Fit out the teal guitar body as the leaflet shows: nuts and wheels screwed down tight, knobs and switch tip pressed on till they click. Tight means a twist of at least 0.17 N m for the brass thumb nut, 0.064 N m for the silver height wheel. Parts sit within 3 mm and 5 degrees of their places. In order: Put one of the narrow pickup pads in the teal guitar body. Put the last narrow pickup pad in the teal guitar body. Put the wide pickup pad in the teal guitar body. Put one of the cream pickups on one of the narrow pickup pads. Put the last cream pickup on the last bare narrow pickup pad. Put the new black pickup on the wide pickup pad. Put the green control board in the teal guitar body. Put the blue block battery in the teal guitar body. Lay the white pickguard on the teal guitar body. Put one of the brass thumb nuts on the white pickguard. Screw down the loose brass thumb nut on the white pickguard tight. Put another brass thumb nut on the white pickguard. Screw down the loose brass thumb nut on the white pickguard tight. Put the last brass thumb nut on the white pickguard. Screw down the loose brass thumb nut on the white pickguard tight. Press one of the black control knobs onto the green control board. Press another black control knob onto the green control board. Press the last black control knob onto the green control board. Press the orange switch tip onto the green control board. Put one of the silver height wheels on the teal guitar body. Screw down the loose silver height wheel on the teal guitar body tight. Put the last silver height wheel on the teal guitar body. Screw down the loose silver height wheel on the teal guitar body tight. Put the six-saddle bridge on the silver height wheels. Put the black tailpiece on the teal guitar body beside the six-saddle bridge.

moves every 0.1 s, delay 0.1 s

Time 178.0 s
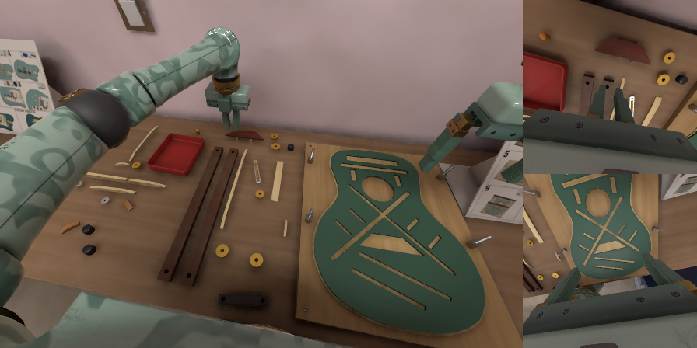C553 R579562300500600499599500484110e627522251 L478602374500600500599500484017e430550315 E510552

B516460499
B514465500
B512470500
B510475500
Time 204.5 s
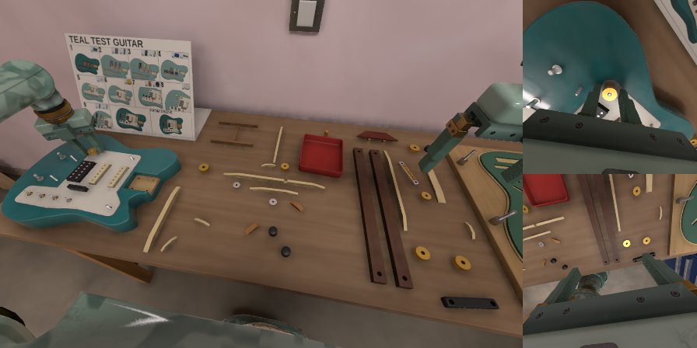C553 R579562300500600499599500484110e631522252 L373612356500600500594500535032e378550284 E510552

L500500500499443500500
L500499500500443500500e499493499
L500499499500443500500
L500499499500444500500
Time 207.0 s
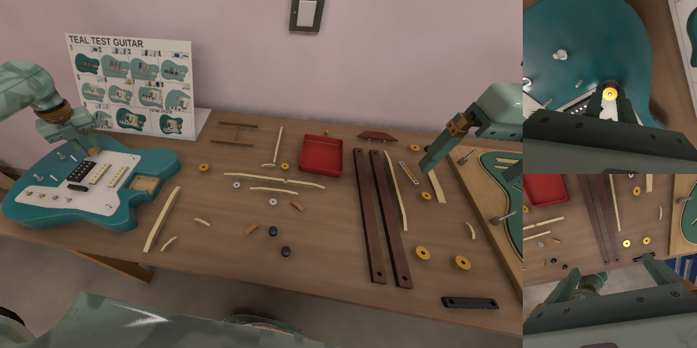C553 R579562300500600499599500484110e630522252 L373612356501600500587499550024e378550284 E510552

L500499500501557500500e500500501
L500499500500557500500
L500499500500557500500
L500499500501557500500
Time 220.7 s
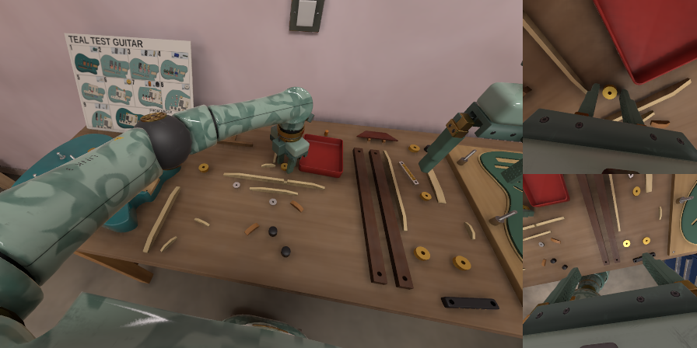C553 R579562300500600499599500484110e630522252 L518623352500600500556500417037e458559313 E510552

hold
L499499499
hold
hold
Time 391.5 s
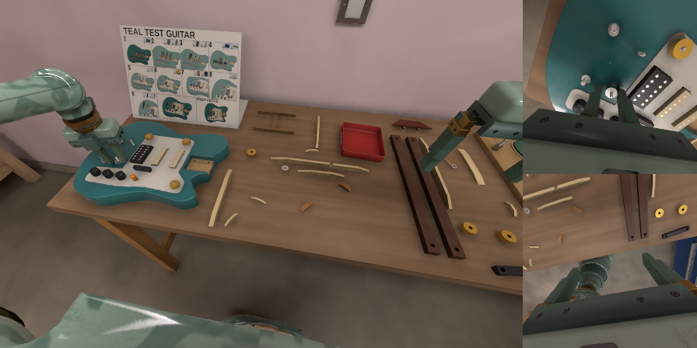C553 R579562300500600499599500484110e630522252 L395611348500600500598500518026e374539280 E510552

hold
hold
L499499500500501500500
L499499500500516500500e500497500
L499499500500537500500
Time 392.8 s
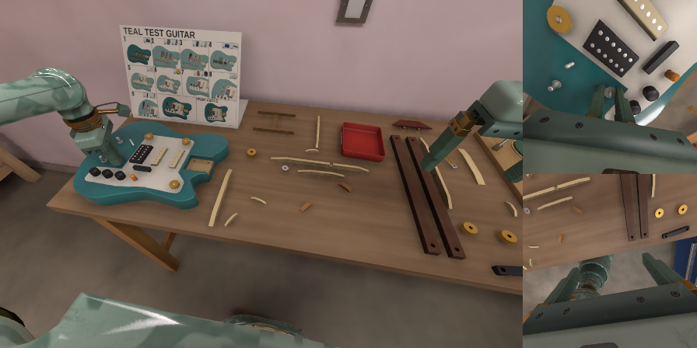C553 R579561300500600499599500484110e630522252 L395611348500600500521500402019e374540280 E510552

L498499499500520500500
L499499499500518501500
L499499500500518501500
L499499500500518500500
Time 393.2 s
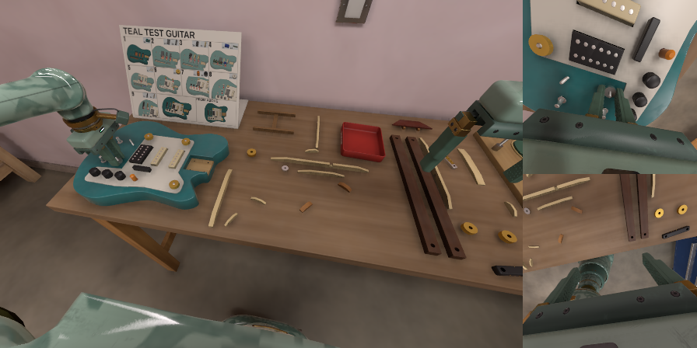C553 R579562300500600499599500484110e630522251 L395611348500600500493500400019e374540280 E510552

L499499500500514500500
L498499499500509500500
L498499499500506500500
L499499499500506501500
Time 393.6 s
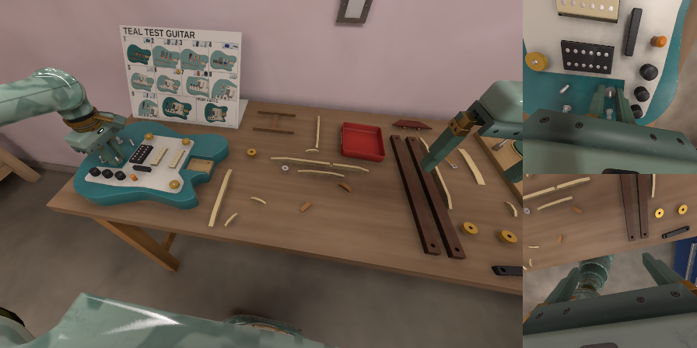C553 R579562300500600499599500484110e630522251 L395611348500600500471500404019e374541280 E510552

L499499500500506501500
L499499500500506500500
L499499499500509500500
L498499499500514500500
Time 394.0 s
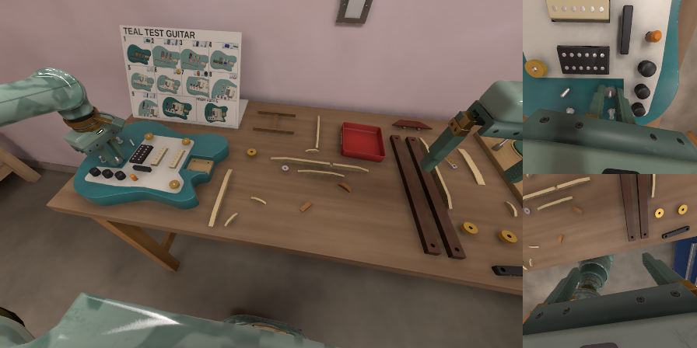C553 R579562300500600499599500484110e630522252 L395611348500600500461500408019e374541280 E510552

L498499499500518500500
L499499500500518501500
L499499500500515501500
L499499500500510500500
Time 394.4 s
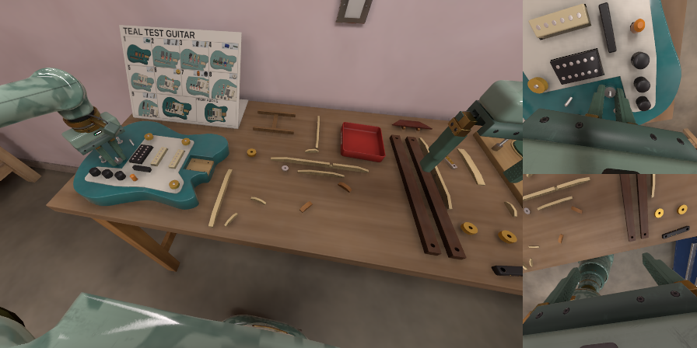C553 R579562300500600499599500484110e630522252 L395611348500600500440499420019e374541280 E510552

L500500500500498500500
hold
hold
hold
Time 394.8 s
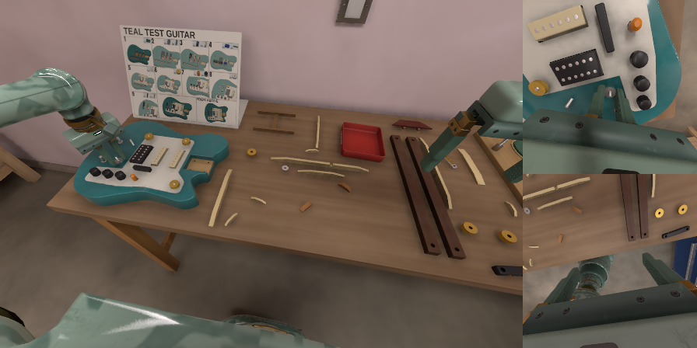C553 R579562300500600499599500484110e630522252 L396611348500600499439499421019e374541280 E510552

hold
L500500499500505500500
L500500499500510500500
L500500500500508500500
hold
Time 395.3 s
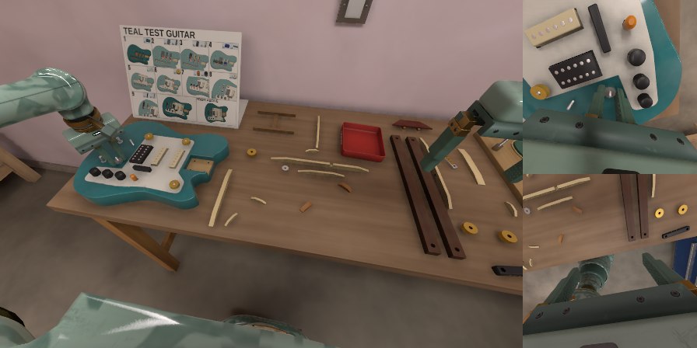C553 R579562300500600499599500484110e630522251 L396611348500600500432500426019e374541280 E510552

L500500500500501500500
hold
L500500500500500500515
L500500500500500500509
hold
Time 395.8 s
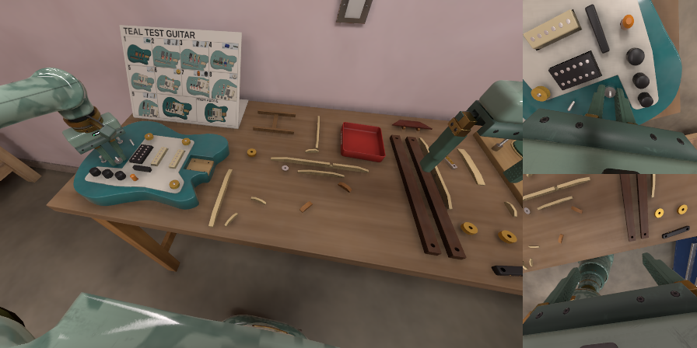C553 R579562300500600499599500484110e630522252 L396611348500600499431499427030e374542280 E510552

L500499499
L500497499
L502487499
L507477500500499500500
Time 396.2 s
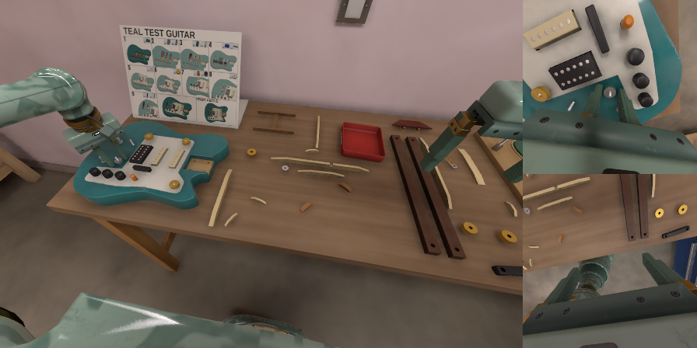C553 R579562300500600499599500484110e630522252 L396611348500600499431499427028e374542280 E510552

L525475500500493500500
L543479501500487500500
L555488501500483500500
L558495501500481500500
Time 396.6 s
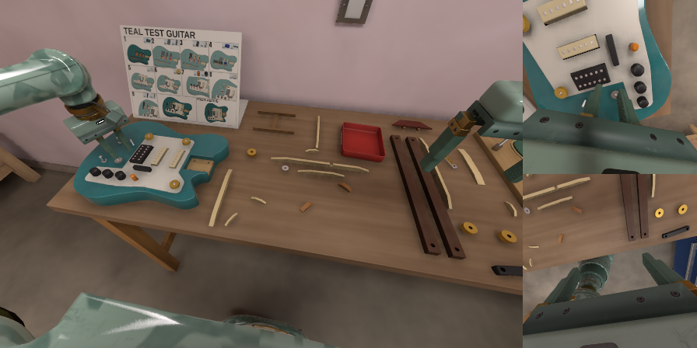C552 R579561300500600499599500484110e631522252 L403603348500600500437500423028e376539283 E510552

L558498500500480500500e521495526
L557499500500479500500e524493527
L558499501500478499500
L557500501500478499500
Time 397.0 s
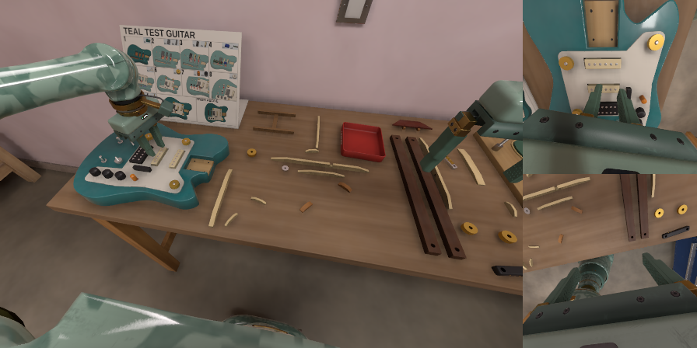C553 R579561300500600499599500484110e630522252 L431600349499600500465500406028e384537294 E510552

L558500500500478500500
L558499500500477500500
L558499501500477499500
L557500500500477499500
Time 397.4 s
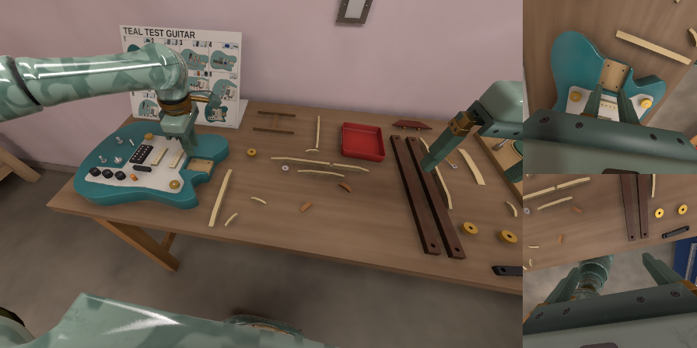C553 R579561300500600499599500484110e630522252 L456600349499600500497500400028e399536305 E510552

L557499501501478500500
L557499501501478500500
L558499501501478499500
L558499500501478499500e552493510
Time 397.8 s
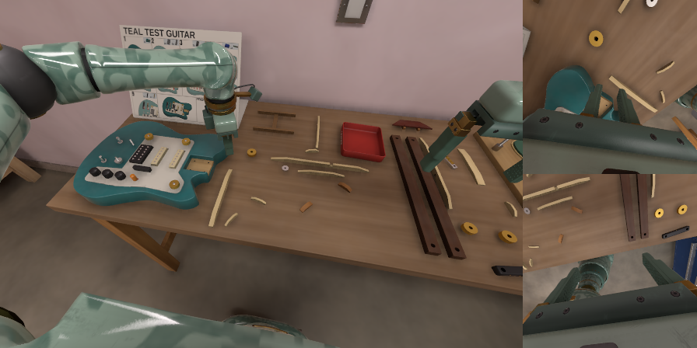C553 R579561300500600499599500484110e630522252 L480601350499600500530500405028e418533314 E510552

L558500501500479500500e556495506
L557503501500481500500e557501502
L553511501501482499500e553507498
L545519501501484499500
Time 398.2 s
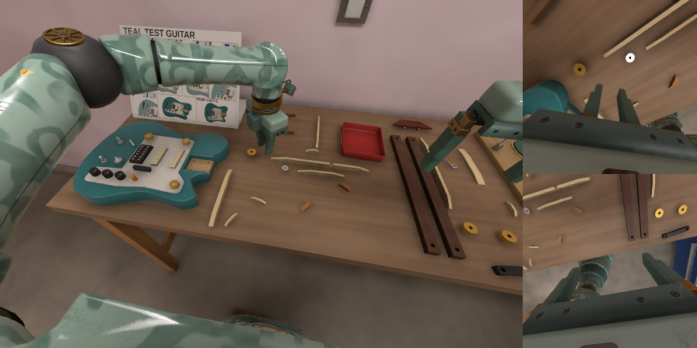C553 R579561300500600499599500484110e630522252 L505601351499600499558500419028e442532318 E510552

L528523500501488499500
L510522500501493500500
L500514501501497499500
hold
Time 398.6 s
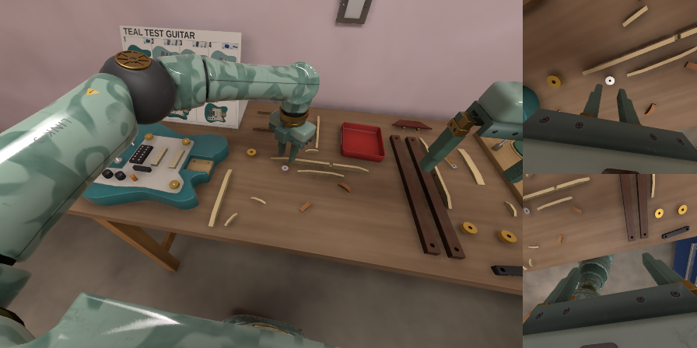C553 R579562300500600499599500484110e630522252 L518610351499600500572500431028e457538316 E510552

L500500500
L500499500500500500500
hold
L499502499500500500505
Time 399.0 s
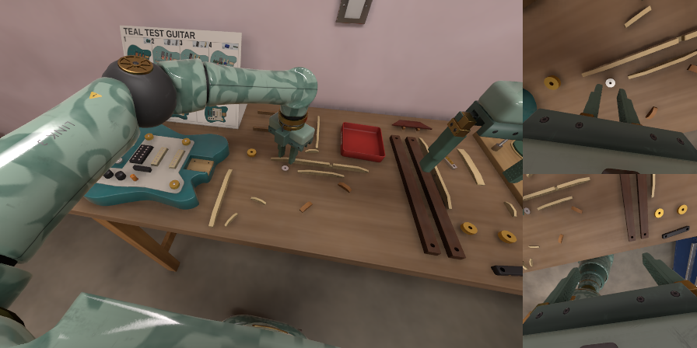C553 R579562300500600499599500484110e630522252 L518612351500600500573500431028e457539316 E510552

L500512498
L500523498
L500526499
L500522500
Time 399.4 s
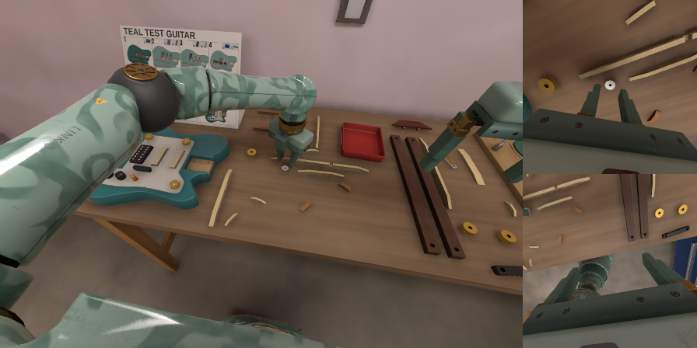C553 R579562300500600499599500484110e630522252 L518617351500600500573500431033e457542316 E510552

L500513499
hold
hold
L499499500
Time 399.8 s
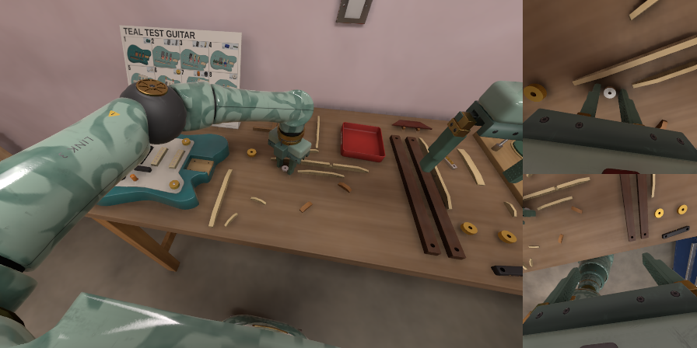C553 R579562300500600499599500484110e630522251 L518623350500600500573500431033e459546315 E510552

L499500500500500500467
hold
hold
hold
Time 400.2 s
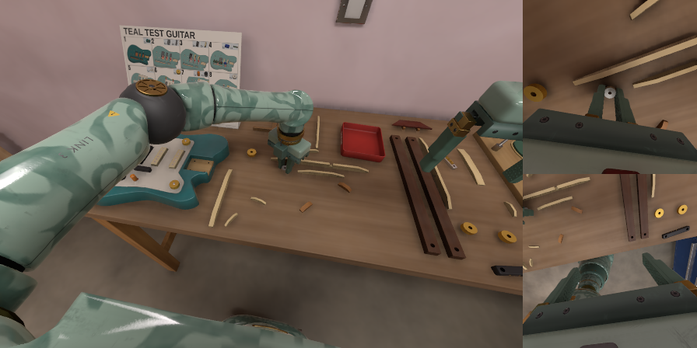C553 R579562300500600499599500484110e630522252 L518623351500600500573500431019e458546315 E510552

L500497500
L500486500
L499472500500499500500
L492459500500493500500
L482453501500486500500e480464506
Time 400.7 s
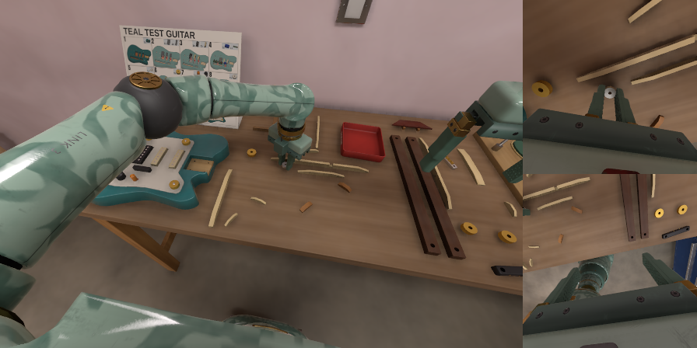C553 R579562300500600499599500484110e630522251 L518617351500600500573500432019e457543316 E510552

L466460503500479500500
L453472505499473500500
L445486506499471500500
L443495507499469500500
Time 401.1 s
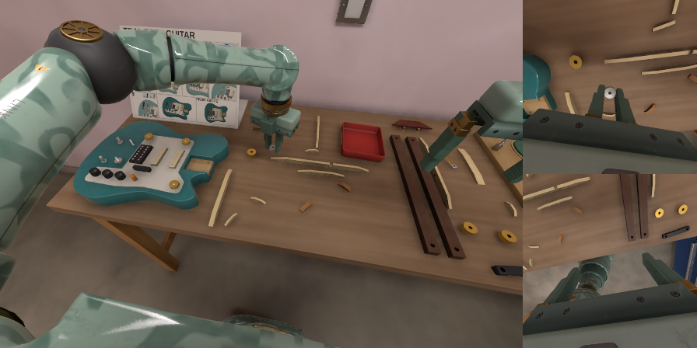C553 R579562300500600499599500484110e630522252 L505601352500600501589500455019e443529317 E510552

L444499507499469500500
L446500506499469501500
L447500506500469501500
L449500506500469500500
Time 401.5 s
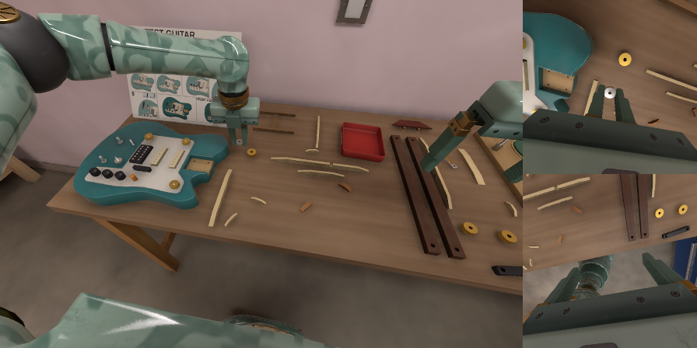C553 R579562300500600499599500484110e630522251 L482600355500600500600500499019e424524315 E510552

L449499506500469500500e468492488
L450499506500469500500e471491487
L450499506500469500500
L450500506500470500500e472502487
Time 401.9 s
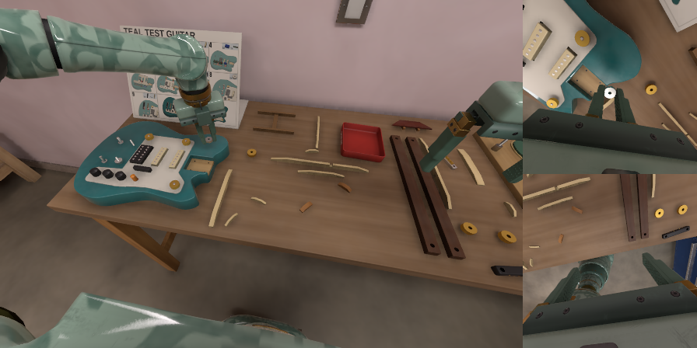C553 R579562300500600499599500484110e630522252 L460600358500600501590500544019e410522310 E510552

L449500507500470500500e471508486
L449500507500470500500
L448499507500469501500e476507485
L447498507500470501500e478508485
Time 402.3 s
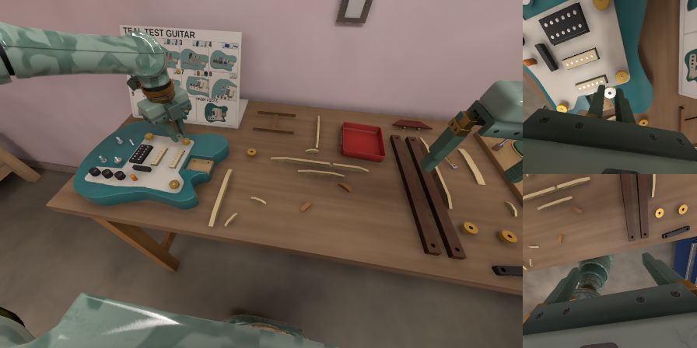C553 R579561300500600499599500484110e631522251 L438600360500600500561499579019e397523303 E510552

L444500506500469500500
L444500506500470500500
L444501507500472501500
L447502508500475501500
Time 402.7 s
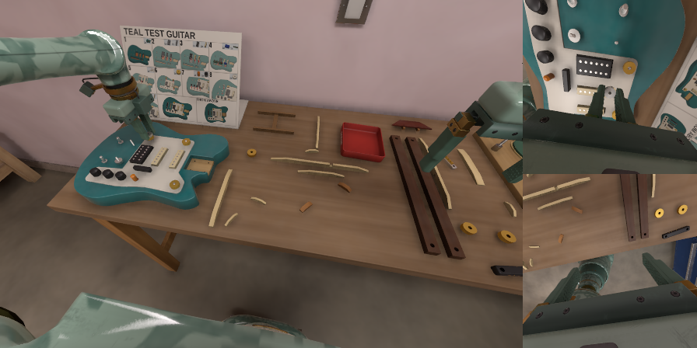C553 R579562300500600499599500484110e631522252 L414600364500600500520500598019e389526298 E510552

L460506505501481500500e493511496
L475508503501489500500
L488505501500495501500
L497501500500499501500
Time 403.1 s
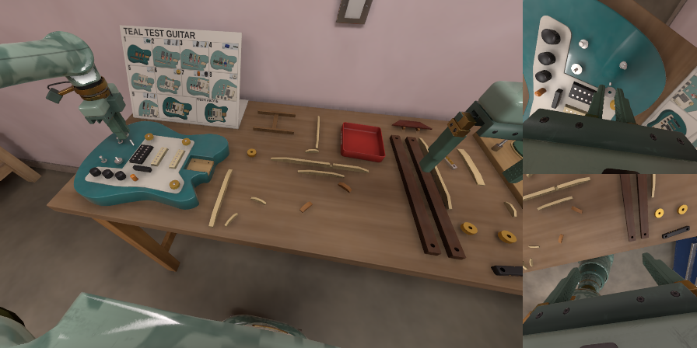C553 R579562300500600499599500484110e631522251 L398602366500600500492500600019e386530295 E510552

hold
hold
L500499500
hold
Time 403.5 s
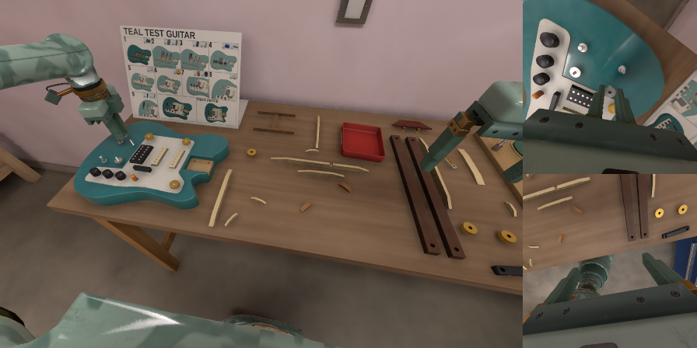C553 R579562300500600499599500484110e630522252 L396603366499600500490500599019e386530295 E510552

L502500500
L503500500
L504500500
L504501500500500499500
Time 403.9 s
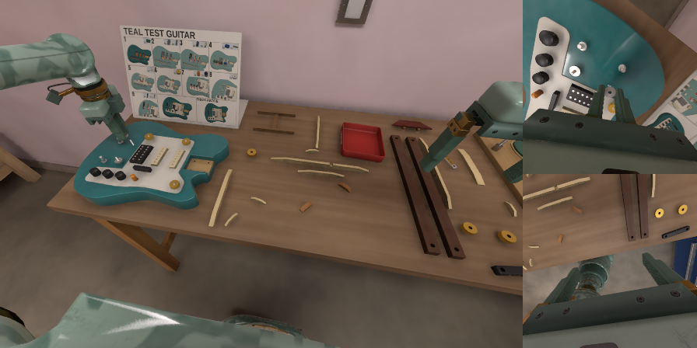C553 R579562300500600499599500484110e630522252 L397603366499600500490500599019e387530296 E510552

L504501500
L504501501
L503502500
L502503500
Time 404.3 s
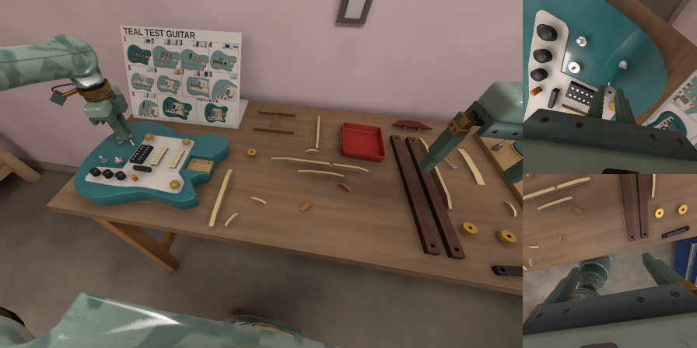C553 R579562300500600499599500484110e631522252 L398603366500600500490500599019e387530296 E510552

L500504500
L500504500
L500505499
L500505499
